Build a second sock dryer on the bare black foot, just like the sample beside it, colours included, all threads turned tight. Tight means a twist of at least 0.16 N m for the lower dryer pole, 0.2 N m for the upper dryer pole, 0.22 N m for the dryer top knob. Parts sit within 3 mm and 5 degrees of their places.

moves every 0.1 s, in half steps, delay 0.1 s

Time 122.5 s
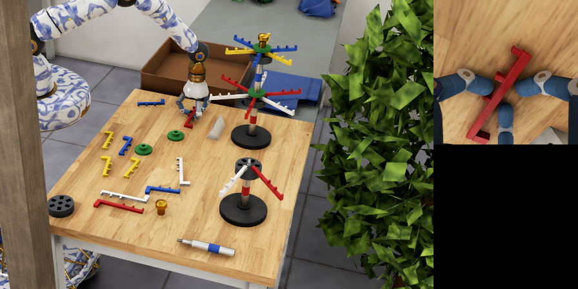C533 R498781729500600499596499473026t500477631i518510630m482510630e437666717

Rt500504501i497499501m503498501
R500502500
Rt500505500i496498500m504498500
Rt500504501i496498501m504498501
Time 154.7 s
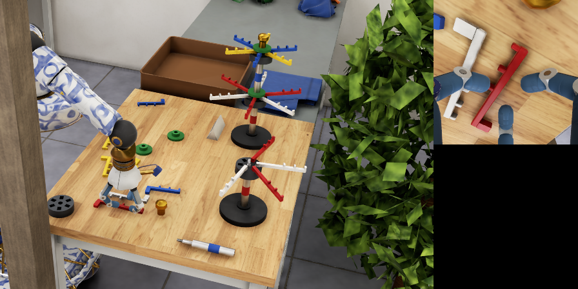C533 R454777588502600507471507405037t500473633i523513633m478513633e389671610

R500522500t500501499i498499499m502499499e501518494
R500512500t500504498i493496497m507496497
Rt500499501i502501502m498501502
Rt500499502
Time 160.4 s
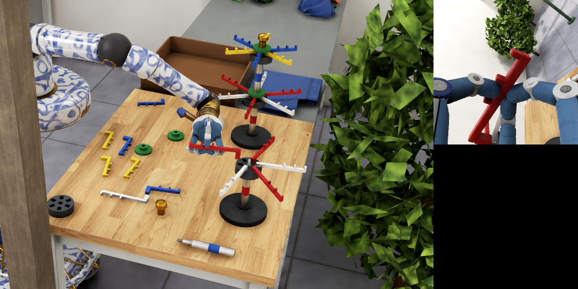C533 R508730594498501400501600501005t500485632i506506631m494507630e440687649

hold
hold
R506500499508498502500
R511502498516498502500t500510495i488488486
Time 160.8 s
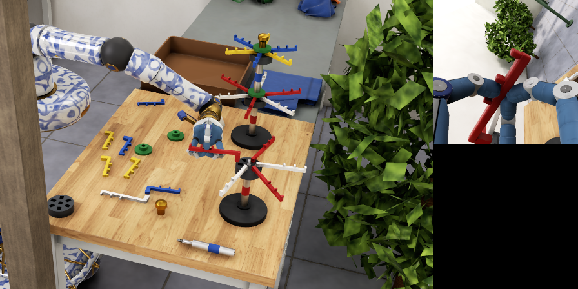C533 R508731594497500400502600500005t500485632i506506631m494507630e441689650

R511502498520498501500
R511502498518496500500
R505502497512498501500
R500504498
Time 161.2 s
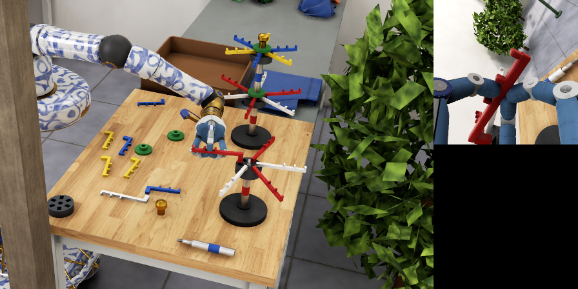C533 R511732593499512401501599512005t500485632i506506631m494507630e440686648

R500506500
R500506500
R500508500
R500510500
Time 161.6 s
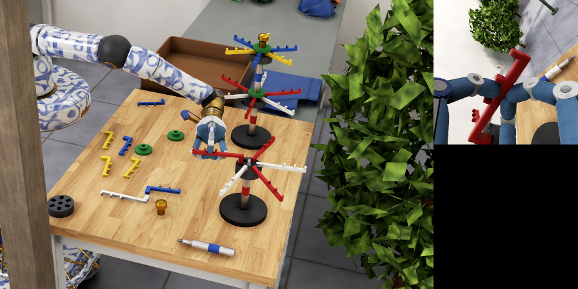C533 R511733593499515401501599515005t500485632i506506631m494507630e440686648

hold
hold
hold
hold
R500508502502500500500t500509496i488488485
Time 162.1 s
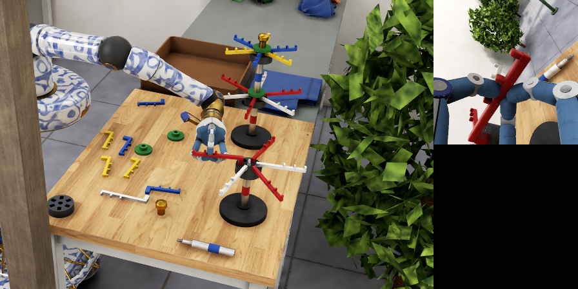C533 R511734593499515401501599515005t500485632i506506631m494507630e440687648

R500516502502500499500
R500522502
R500522500499498498500
R500514484499482498500
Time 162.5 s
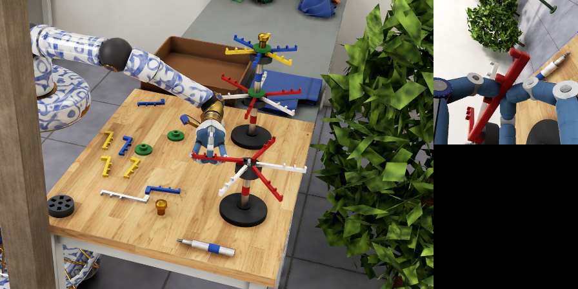C533 R511738594499516401501599516005t500485633i506506630m494506630e440689648

R500506463500464498500
R504500448503448497500
R512502441503438497500
R520502439503432497500
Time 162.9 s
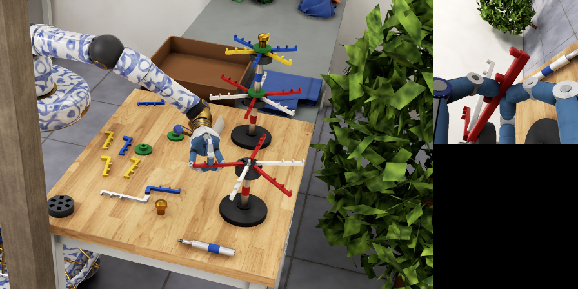C533 R512739587523515404500599515005t500484633i506506630m494506630e433681639

R529504439505430497500e422470431
R535504447504430499500
R539502454504432499500
R539502466504440499500e436540438
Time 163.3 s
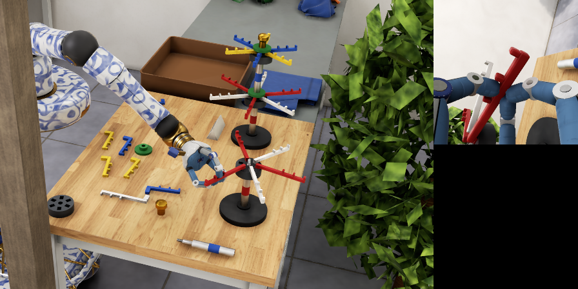C533 R520740575567515427494599515005t500484633i506506630m494506630e418675625

R532500477502452499500e436560440
R515498489500478498500e461540466
R498498500500500500500e486512489
R495498503e497500497
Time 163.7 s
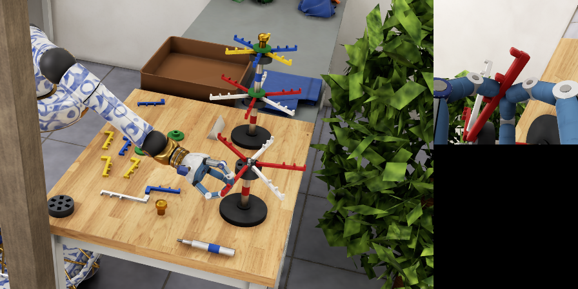C533 R526740570586516452489598514005t500484633i506506630m494506630e407683614

Ri489488486
hold
R500498500
Rt500508496i491492490m508494493
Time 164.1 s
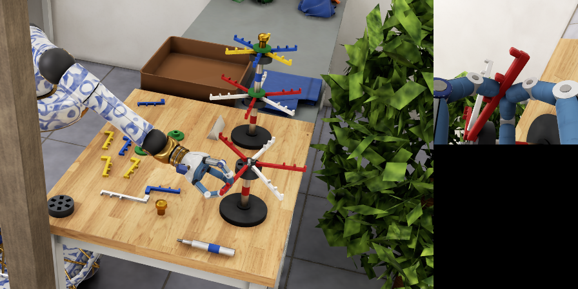C533 R525740570585517451489598515005t500484633i506505630m494506630e407683614

Rt500503499i497497497m503498498
R500500500t500499500i501500500m499500500
Rt500498500i501500500m499500500
Rt500498500i502501500m498501500
Rt500498500i502501500m498501500
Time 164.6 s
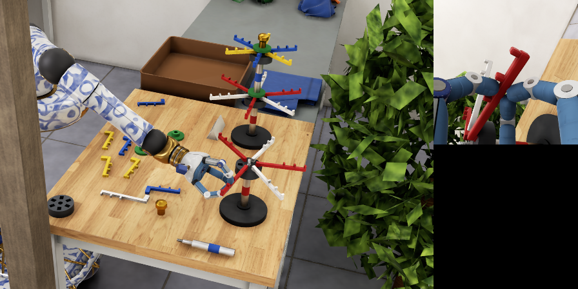C533 R525740570585516450489598515008t500483634i507506631m494506630e407683614

Rt500495499i506504500m493504500
Rt500490500i512506501m487506501
Rt500487500i516508502m483508502
Rt500491500
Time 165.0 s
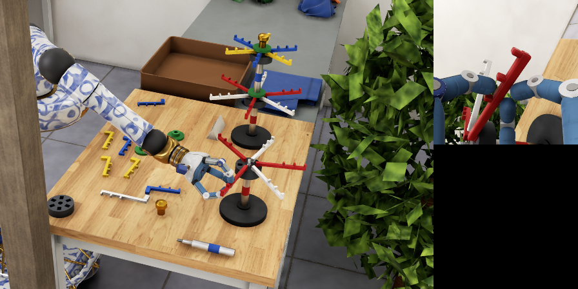C533 R525740570585517450489598514020t500477633i513509631m488509630e407683614

Rt500496500i509504501m491504501
hold
Rt500501499
R498502500
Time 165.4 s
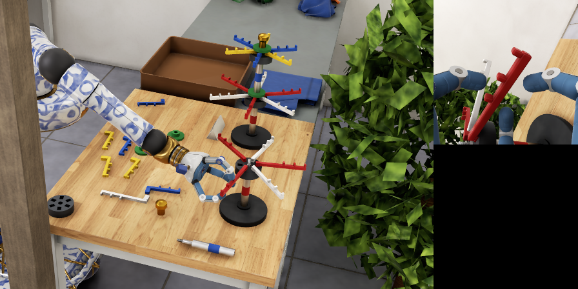C533 R525740570585517450489598514045t500468634i526515633m474515632e407683614

hold
hold
hold
hold
R488498507
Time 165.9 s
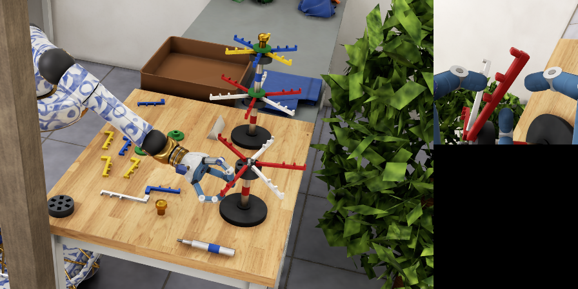C533 R525741570585517450489598514045t500469633i526515633m473516632e406684614

R474496515
R457490525
R443486534500502500500
R434484536505510503500
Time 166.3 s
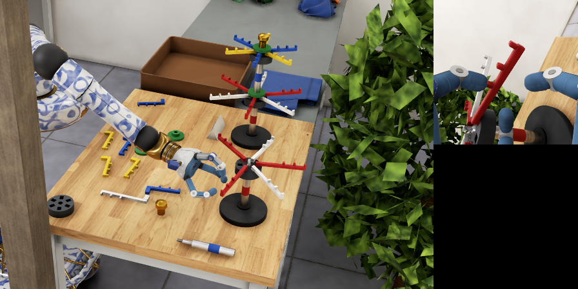C533 R518739574585517450489598515045t500469633i526515633m473516632e402680613

R431486533512520509500
R429494533519528515500e493420531
R426502534522534520500
R425508532526538520500
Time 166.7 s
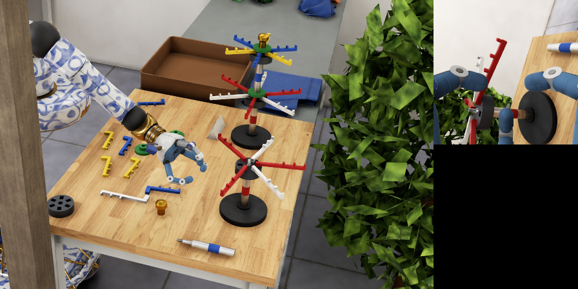C533 R503738582575528440486595527045t500469633i527516633m473516632e397666616

R426512528530538523500
R428516528531538524500
R430516529531536524500
R430518529534536522500
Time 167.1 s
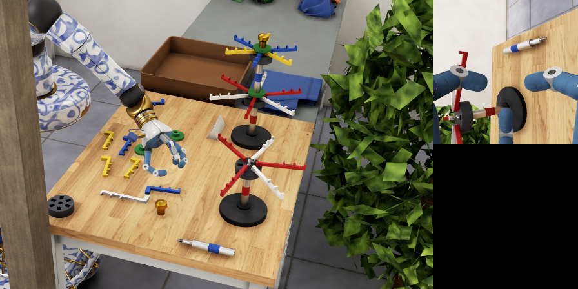C533 R486741588551552432482584551045t500469633i527516633m473516632e397652624

R430522527538536521500
R432524527540534522500
R432524527541532520500e481484504
R430526529543532518500e471494491
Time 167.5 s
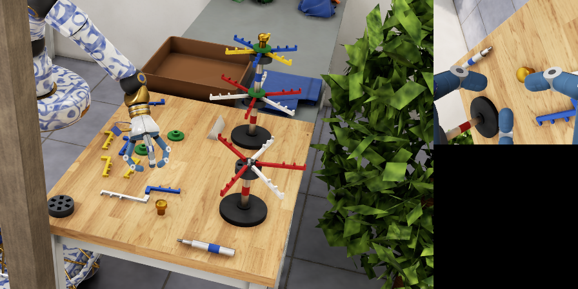C533 R471747594526576440487564575045t500469633i527516633m473516632e396644630

R428530526547534517500e467504482
R428534526548534513500e460514470
R426538528551532510500
R424544528552532506500
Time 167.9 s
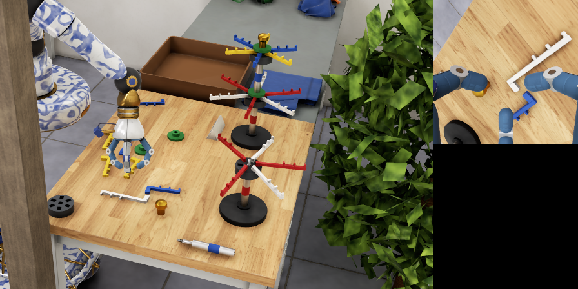C533 R454754601506594465503535594045t500469633i527516633m473516632e388644627

R428550526551532503500
R444550522541526501500
R464544512527516500500
R482528506512508501500
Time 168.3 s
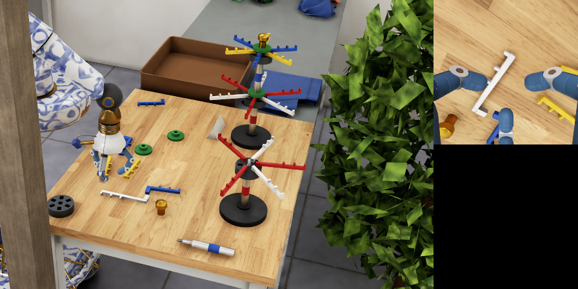C533 R440765606500600496522504597045t500469633i527516633m473516632e377651618

hold
hold
hold
R507524497500502498500t500501500i498499500m502499500
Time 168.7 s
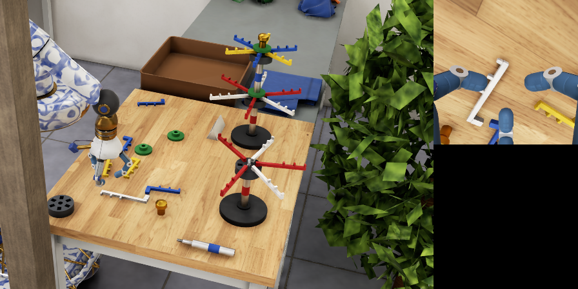C533 R439767607500600499524501597045t500469633i527516633m473516632e376654616

R511546496500504498500t500503500i496497500m504498500e515534481
R508550500
R502544500t500505500i497498500m504498500
R500532500t500504499i496498498m503498499
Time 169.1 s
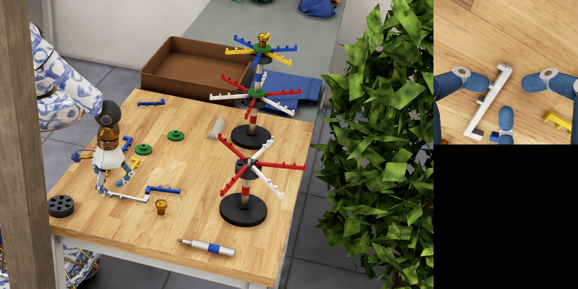C533 R440776606500600500526500597038t500472632i523513633m477514632e378660613

R500522500t500502500i499500500m501499500
R500510500t500502499i496498498m503498499
Rt500505498i491495496m508495496
Rt500501500i498499500m501499500
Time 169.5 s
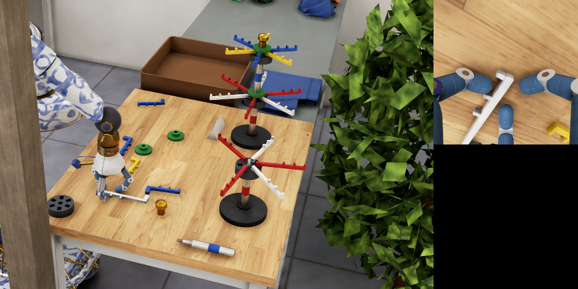C533 R440781606500600500526500597032t500476632i520512631m479512631e380663612

Rt500499501i503502502m498501502
Rt500500502i501501503m499500503
Rt500504501i498499502m502499502
Rt500505500m504498500
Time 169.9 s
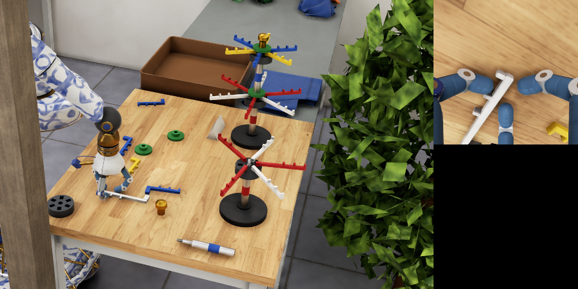C533 R440781606500600500526500597029t500477633i519511632m481511632e380663612

Rt500505500i496497500m504497500
Rt500504500i496497500m504497500
Rt500504500i495497500m504497500
Rt500504500i495497500m505498500
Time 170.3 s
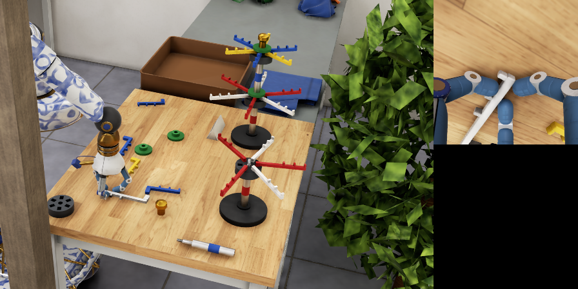C533 R440781606500600500526500597017t500483633i514508633m485508633e380663612

Rt500499500i495497500m505498500
Ri495497500m500500499
Ri495496499m499500499
Rt500502499i499499498m501499499
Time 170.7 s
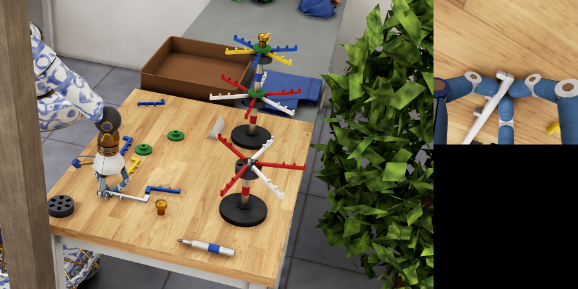C533 R440780606500600499526500597012t500482633i510506634m489507633e380663612

Rt500507497i494496495m508495496
Rt500511493i490493490m513492491
Rt500513492i486491487m515491488
Ri489490489m511491491
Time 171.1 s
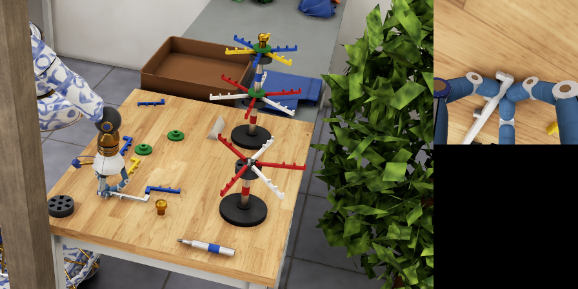C533 R440781606500600500526500597006t500484632i506506631m493506630e380663612

Rt500513492i490490491m512491490
hold
hold
hold
R498492500
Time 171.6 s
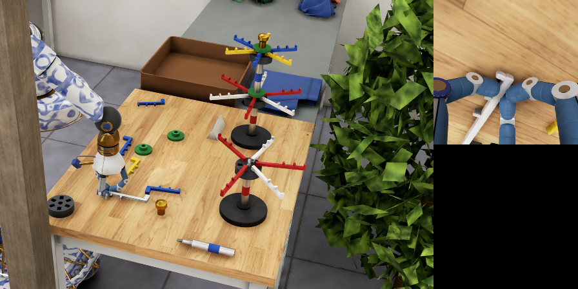C533 R440780606500600500526500597005t500484633i506506631m494506631e380663612

R498482500
R500466500t500513491i491489491m512490488
R504452499
R519438496492494506500
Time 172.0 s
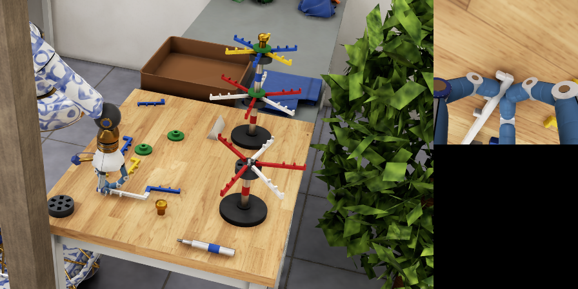C533 R440776606501600499526500597005t500484633i506506631m494506631e379660613

R537430492480486516500
R558428491470482522500e573468541
R571428488462482524500i492489492e590480547
R575432487455482525500
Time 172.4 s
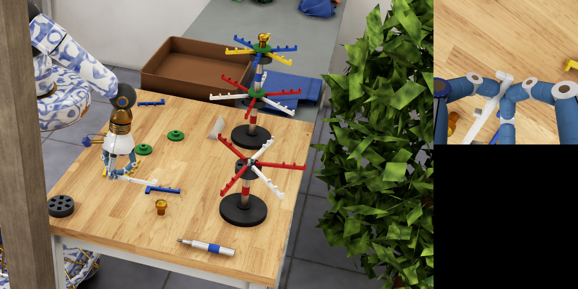C533 R447762605491599486517515597005t500484633i506506631m494506631e387652620

R579436487449482523500
R579442487445482518500i493488492m512489487
R579444487442484513500
R578448489439486508500
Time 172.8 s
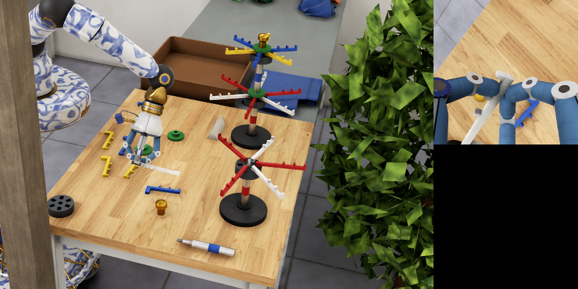C533 R464747601480585451499550587005t500484633i506506631m494506631e408650632

R578452489437486504500e576528554
R577456487437486498500i494488493
R575460487436486491500
R577468487433486487500
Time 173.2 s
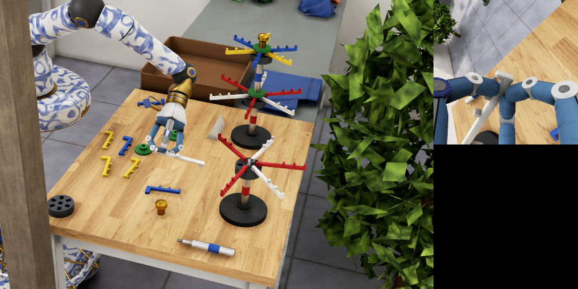C533 R480736598483554418491582556005t500484633i506505631m494506631e424655644

R575476489436486483500
R560494489448488484500
R541510491464490488500i495488494m512489486
R522512495479492491500
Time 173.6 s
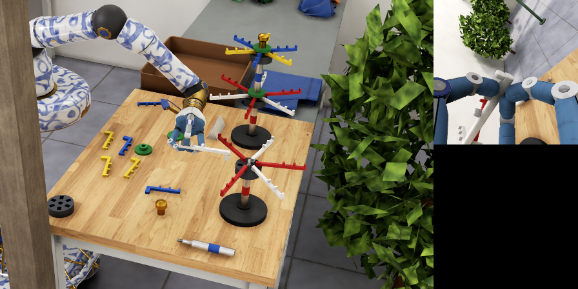C533 R496729595494516401497599516005t500484633i506505631m494505631e437668653

hold
hold
R498502500i496488495
hold
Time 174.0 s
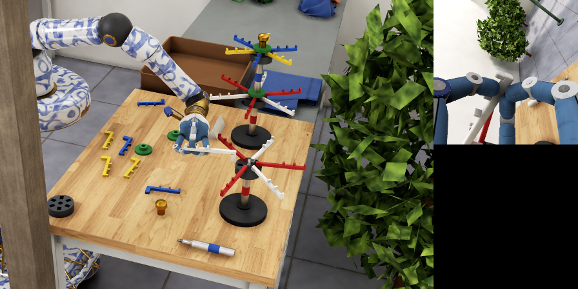C533 R499730594497507400501600507005t500484633i506505631m494505631e439672655

hold
R510506500
R520512501499498496500
R525514500
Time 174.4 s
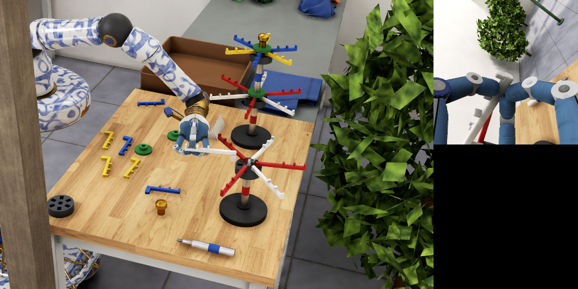C533 R499731594498507400501600507005t500484633i506505632m494505631e440673655

R521510499499498496500
R512508501t500514490i496488496m512488485
R506506501
R502506500t500514489i495487494m511492489
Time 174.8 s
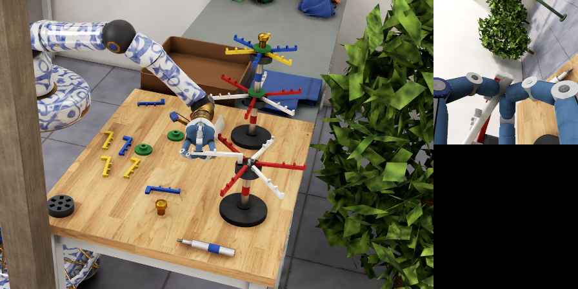C533 R504734594499506400504600506005t500484633i506505632m494505631e442678656

R500506500
R500508500
R500510500
hold
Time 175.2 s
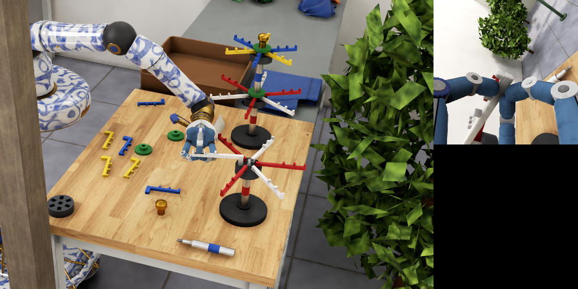C533 R504735594499506400504600506005t500484633i506505632m494505631e442679656

hold
hold
R498508500502500500500
R498516500504500501500
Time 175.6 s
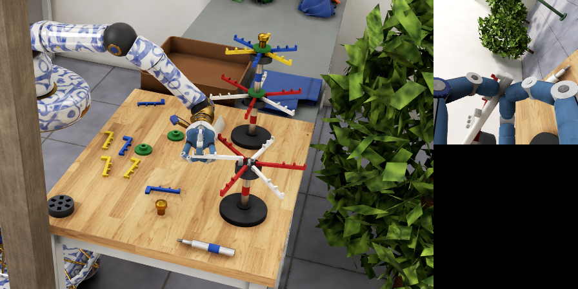C533 R504736594499506400504600506005t500484633i506505632m494505631e442680656

R500518500
R501516496502496500500
R501510478502482500500
R500506455503466497500
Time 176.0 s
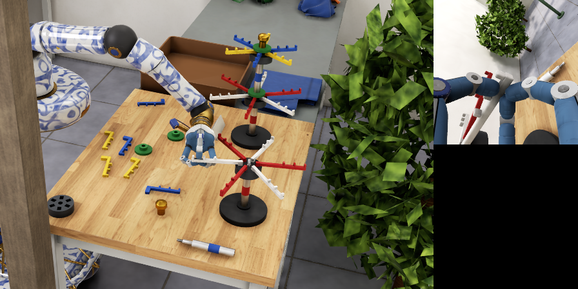C533 R504740594500508400503600508005t500484633i506505632m494505631e442682656

R504506446503456495500
R507504452505460497500
R503502478
R498500501500500500500t500513492i487491488
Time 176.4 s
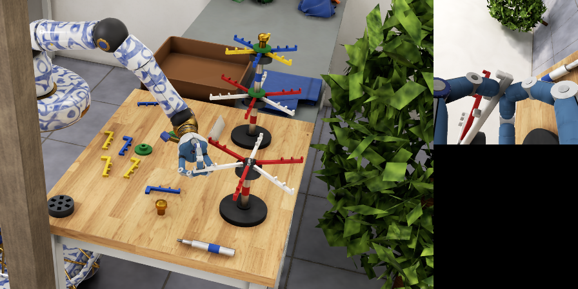C533 R506741584528509404503599510005t500484633i506505632m494505631e436673648

R498500510500506500500
hold
hold
hold
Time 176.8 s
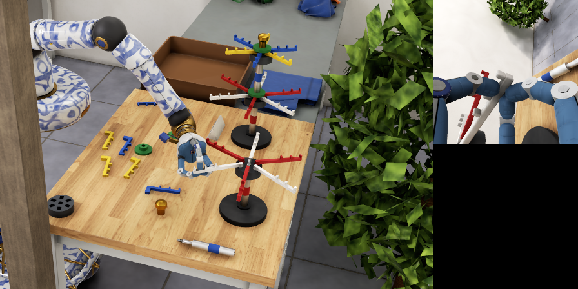C533 R506741585527510404503599511005t500484633i506505632m494506631e436673648

Rt500510494i491493491m509493492
R500500500t500503498i496497497m503498497
Rt500499500i501500500m499500500
Rt500498500i501501500m499501500
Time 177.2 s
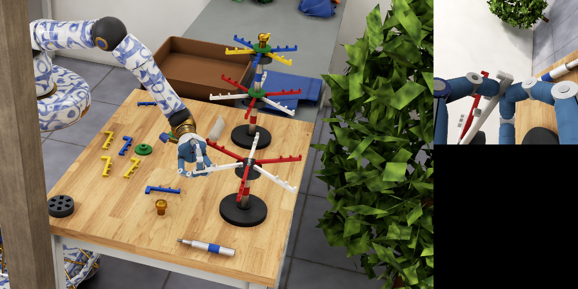C533 R506741585527510404503599511006t500484633i506506632m494506631e436673648

R500500500t500498500i502501500m498501500
Rt500497500i502501500m498501500
Rt500495500i507504500m493504500
Rt500490500i513506501m488506501
